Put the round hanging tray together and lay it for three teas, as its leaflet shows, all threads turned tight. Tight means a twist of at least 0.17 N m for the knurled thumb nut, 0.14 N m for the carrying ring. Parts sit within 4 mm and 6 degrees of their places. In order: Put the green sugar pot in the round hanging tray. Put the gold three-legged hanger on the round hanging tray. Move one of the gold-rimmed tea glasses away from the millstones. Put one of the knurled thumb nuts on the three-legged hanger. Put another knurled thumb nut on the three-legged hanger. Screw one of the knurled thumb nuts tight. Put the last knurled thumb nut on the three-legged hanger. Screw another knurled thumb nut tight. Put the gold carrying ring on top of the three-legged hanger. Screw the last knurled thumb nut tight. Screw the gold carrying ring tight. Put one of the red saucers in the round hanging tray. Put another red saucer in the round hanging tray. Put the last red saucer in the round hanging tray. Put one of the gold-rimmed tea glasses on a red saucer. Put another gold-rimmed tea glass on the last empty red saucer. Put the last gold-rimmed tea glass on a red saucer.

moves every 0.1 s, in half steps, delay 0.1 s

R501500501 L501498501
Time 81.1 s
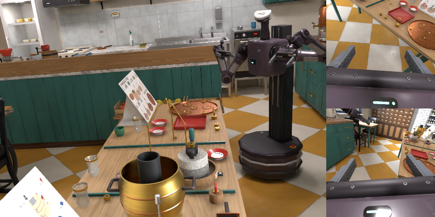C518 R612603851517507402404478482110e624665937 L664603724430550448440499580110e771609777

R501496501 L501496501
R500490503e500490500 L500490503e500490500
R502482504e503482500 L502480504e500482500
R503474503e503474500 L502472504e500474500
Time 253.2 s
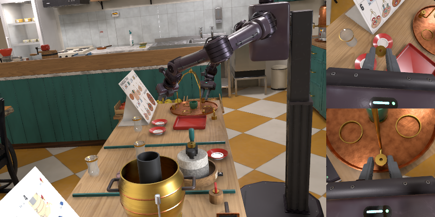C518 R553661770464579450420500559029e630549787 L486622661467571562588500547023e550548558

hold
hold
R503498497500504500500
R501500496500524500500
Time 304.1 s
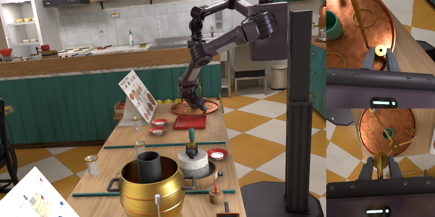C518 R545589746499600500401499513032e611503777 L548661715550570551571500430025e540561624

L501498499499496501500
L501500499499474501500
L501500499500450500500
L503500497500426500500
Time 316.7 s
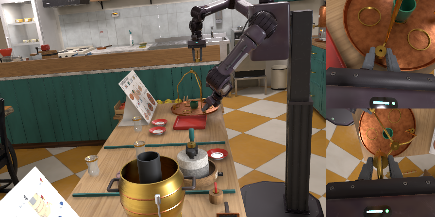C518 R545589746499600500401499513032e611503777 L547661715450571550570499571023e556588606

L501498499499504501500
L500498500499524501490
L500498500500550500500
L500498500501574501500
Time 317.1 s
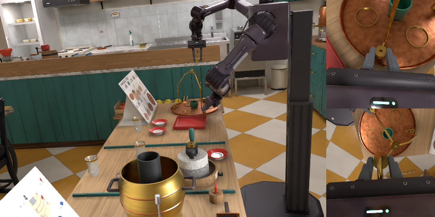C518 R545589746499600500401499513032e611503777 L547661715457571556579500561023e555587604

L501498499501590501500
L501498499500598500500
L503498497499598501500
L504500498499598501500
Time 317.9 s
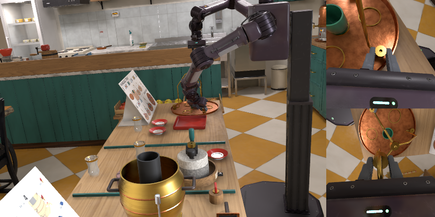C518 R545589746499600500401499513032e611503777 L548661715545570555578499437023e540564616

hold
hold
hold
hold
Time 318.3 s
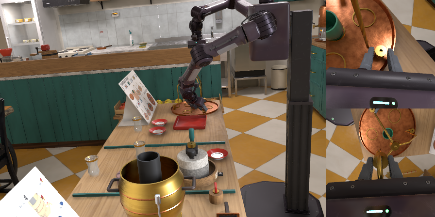C518 R545589746499600500401499513032e611503777 L548661715550570551571500430029e540562623

L501498499500496500500
L503500500500476500500
L504500498500452500500
L503498497500428500500
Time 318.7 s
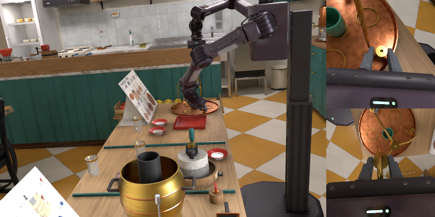C518 R545589746499600500401499513032e611503777 L548661715543571556580500440029e540563620

L500496497501410501500
L500496497501402501500
L499498499500400500500e539558460
L499498501500402500500
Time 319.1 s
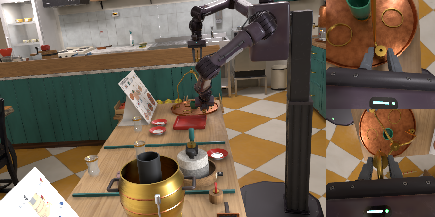C518 R545589745499600500401499513032e611503777 L548661715498571571600500503029e544574600

L500500500501404501500
L501500499501418501500
L503500497500436500488
L503498497499464501500
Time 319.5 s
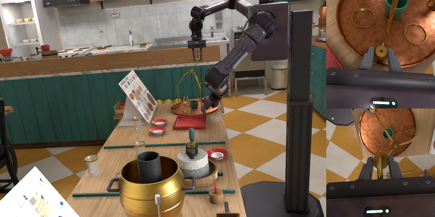C518 R545589746499600500401499513032e611503777 L547661715456571555577499564029e554586602

hold
hold
L500498500
hold
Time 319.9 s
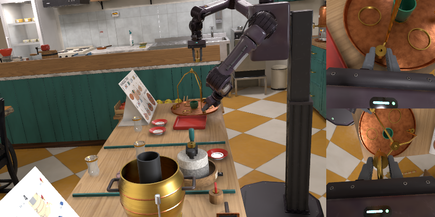C518 R545589746499600500401499513032e611503777 L547661715450571549570500571023e556588606

L500498500501504501500
L500498500501524501500
L500498500500550500490
L501498501500574500500
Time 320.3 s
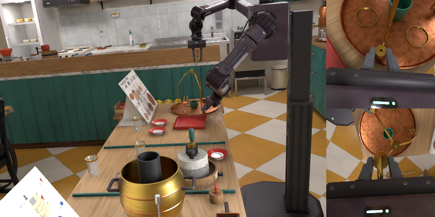C518 R545589746499600500401499513032e611503777 L547661715457571556579500562023e555587604

L501500501500590500500
L501500499500598500500
L503500497500598500500
L503500497499598501500
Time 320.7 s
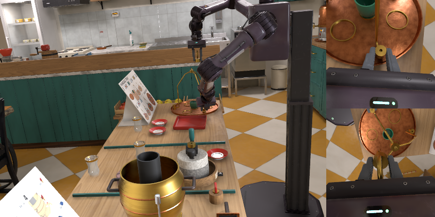C518 R545589746499600500401499513032e611503777 L548661715502570571600500498023e545576599

L504500496499596501500
L504500496499580501500
L503500497500562503510
L501498496500534503507
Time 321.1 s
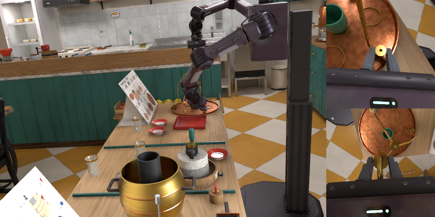C518 R545589746499600500401499513032e611503777 L548661715545570555578499437023e540565616

hold
hold
hold
L501498499500500500500
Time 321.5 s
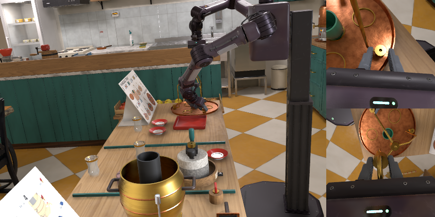C518 R545589746499600500401499513032e611503777 L548661715550570551572500430032e540563623

hold
hold
hold
hold
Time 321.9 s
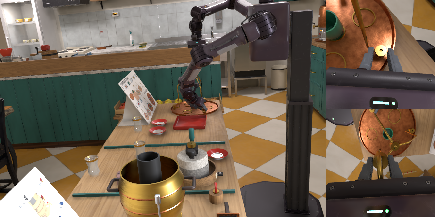C518 R545589746499600500401499513032e611503777 L548661715550570551571500430030e540563623

hold
L501500499500476500500
L500502500499450501500
L500502497500426503500
L500498497501410501500
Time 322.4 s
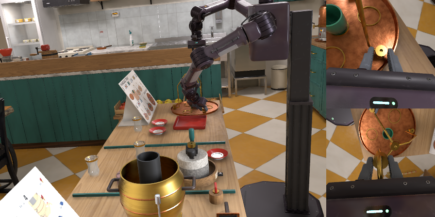C518 R545589746499600500401499513032e611503777 L548661715539571558583500444030e540565615

L500496497503402500500
L500496500501402501500e541556459
L500498500500402500500
L500498500501404501500
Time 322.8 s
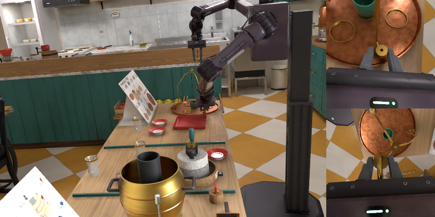C518 R545589746499600500401499513032e611503777 L547661715491571570599500512030e546577598

L501500499501418501500
L503500497500436500487
L503500497500464500500
hold
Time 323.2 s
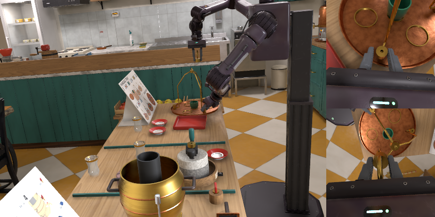C518 R545589746499600500401499513032e611503777 L547661715453571552574500567030e556588604

hold
hold
hold
L500498497500504503500
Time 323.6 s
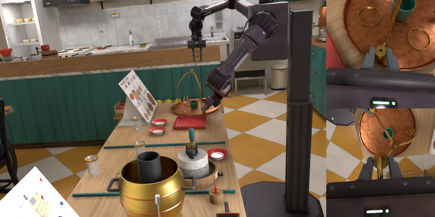C518 R545589746499600500401499513032e611503777 L547661715450571550571499571024e557589605

L499498499500524503490
L500498500500550500500
L500498500500574500500
L500498500499590501500
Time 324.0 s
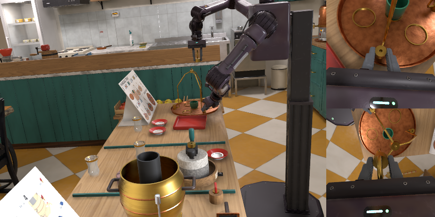C518 R545589746499600500401499513032e611503777 L547661715460571559583500556024e554586601

L501500499499596501500
L503500497499598501500
L504500498499598501500
L504500498499596501500
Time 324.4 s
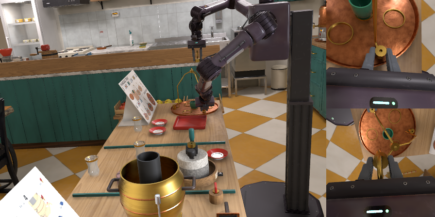C518 R545589746499600500401499513032e611503777 L548661715508570570599500488023e544573601

L503500497499580501500
L503500497500562503510
L501498499500534503506
hold
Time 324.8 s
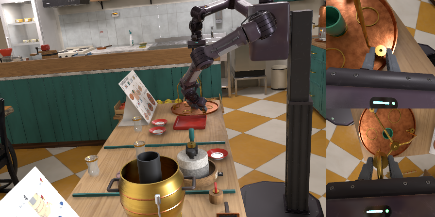C518 R545589746499600500401499513032e611503777 L548661715548570553574500433023e540564621

hold
L501498499501500501500
hold
L501498499500496500500
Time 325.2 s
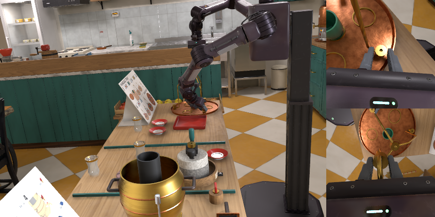C518 R545589746499600500401499513032e611503777 L548661715549571550571500430029e540563623

L504500498500476500500
L503500497500452500500
L500498497501426501500
L500496497501410501500
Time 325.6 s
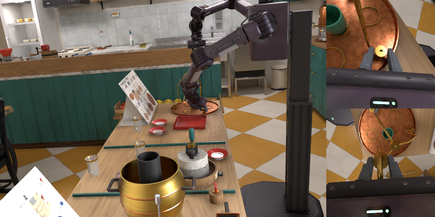C518 R545589746499600500401499513032e611503777 L548661715540571558583500444029e540566615

L500496497500402500500
L499498501501402501500
L499498501501402501500
L500498500501404501500e547560519
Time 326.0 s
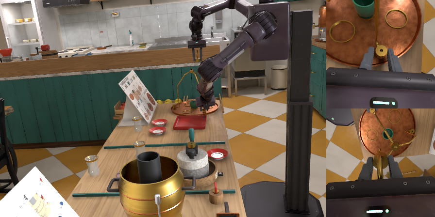C518 R545589746499600500401499513032e611503777 L547661715491571570599501512029e547578598

L501500499501418501500
L503500497500436500487
L503500497500464500500
L503498500501488501500
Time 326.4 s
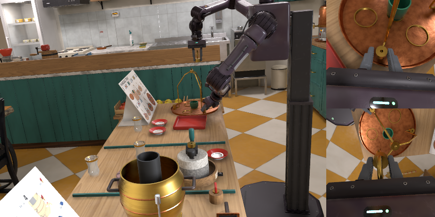C518 R545589746499600500401499513032e611503777 L547661715453571552574500567029e556589604

hold
hold
hold
L501498499500504500500
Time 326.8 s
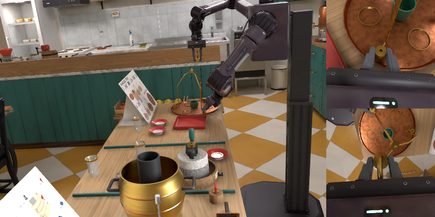C518 R545589746499600500401499513032e611503777 L547661715450571550570500571024e557589605

L500498500500526500490
L500498500501550501500
L500498500501574501500
L501498499499590501500
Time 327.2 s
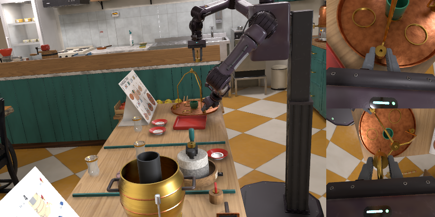C518 R545589746499600500401499513032e611503777 L547661715460570559583500556023e554587601

L501500499499596501500
L503500497499598501500
L503500497499598501500
L503500497499596501500
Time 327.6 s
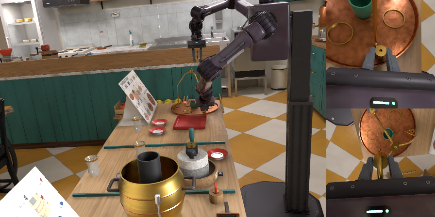C518 R545589746499600500401499513032e611503777 L548661715509570571599500488023e544574600

L503500497499582501500
L501500496499562501510
L500498497500534503506
hold
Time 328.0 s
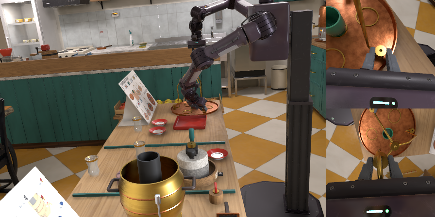C518 R545589746499600500401499513032e611503777 L548661715548570553574500433023e540564621

hold
hold
hold
hold
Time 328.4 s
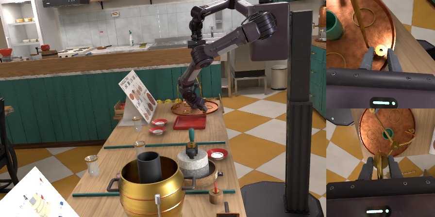C518 R545589746499600500401499513032e611503777 L548661715550570550571500430029e541563623

hold
hold
hold
L503500497500476500500
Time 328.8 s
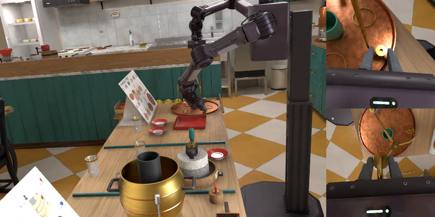C518 R545589746499600500401499513032e611503777 L548661715550571551571500430029e540563623

L503500497497448500500
L503498497500424500500
L501496499501410501500
L500498497500402500500
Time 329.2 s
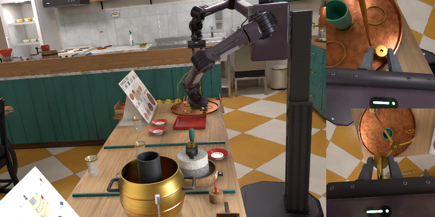C518 R545589746499600500401499513032e611503777 L548661715529571564591500458029e541569608

L499496499501402501500
L499498501501402501500
L500500500501404501500
L501500499500418500500
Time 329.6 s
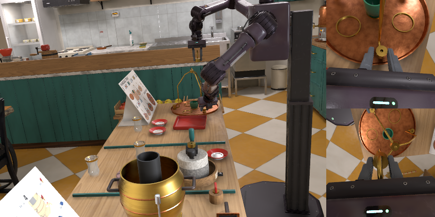C518 R545589746499600500401499513032e611503777 L547661715479571567595500530029e550582597

L503500497500436500488
L503500497500464503500
L503500497500488503500
hold
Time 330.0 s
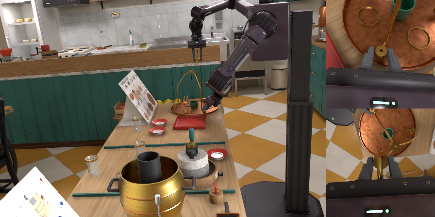C518 R545589746499600500401499513032e611503777 L548661715451571550571500571029e558590604

hold
hold
L500498500500504500500
L500498500500526500500
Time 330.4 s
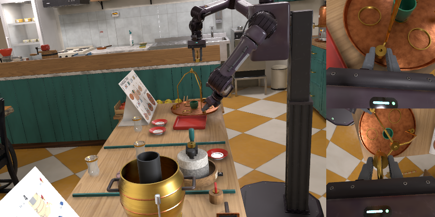C518 R545589746499600500401499513032e611503777 L547661715450571549570500571023e558590605

L501498501500550500490
L501498501501574501500
L501498501501590501500
L501498499500598500500
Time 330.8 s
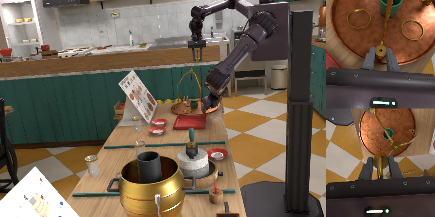C518 R545589746499600500401499513032e611503777 L548661715470571564590500543023e553585598

L503498497499598501500
L503500497499598501500
L504500496499596501500
L504500496499582501500
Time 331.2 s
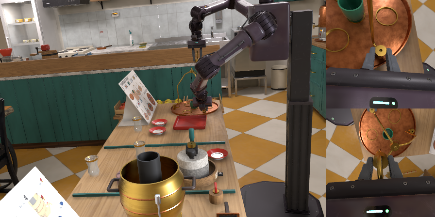C518 R545589746499600500401499513032e611503777 L548661715522570568595500470023e542572604

L503498497499562501510
L501498496499534501506
hold
hold
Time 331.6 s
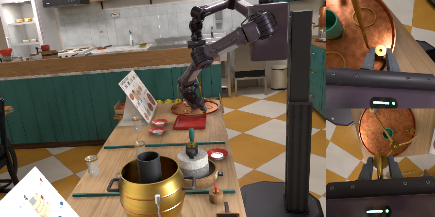C518 R545589746499600500401499513032e611503777 L548661715550570550571499430024e541564623

L501498496500496500500
L501500499500476500500
L503500500499450501500
L503500500500426503500
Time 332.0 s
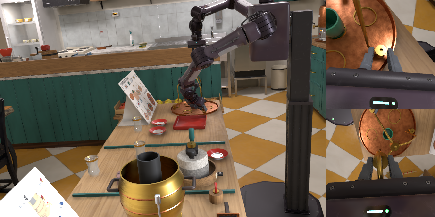C518 R545589746499600500401499513032e611503777 L548661715546571554576499435029e540565619

L501496499501410501500
L500496497501404501500e535554426
L499498499501402501500
L499498501501400501500
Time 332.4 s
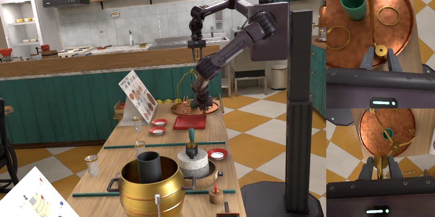C518 R545589746499600500401499513032e611503777 L548661715505571570600500493029e545576599

L500500500501404501500
L501500499501418501500
L501500496500436500488
L501500499499464501500
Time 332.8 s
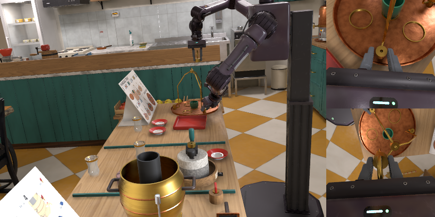C518 R545589746499600500401499513032e611503777 L547661715459571557581500559029e556588601

hold
hold
L501498499
hold
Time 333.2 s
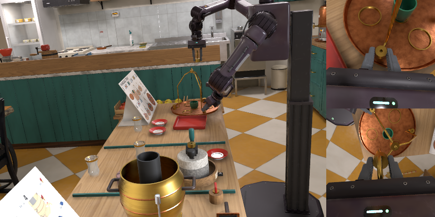C518 R545589746499600500401499513032e611503777 L547661715450571549570500571024e558591605

L501498499501504501500
L501498499501524501500
L501498499500550500490
L500498500500574500500
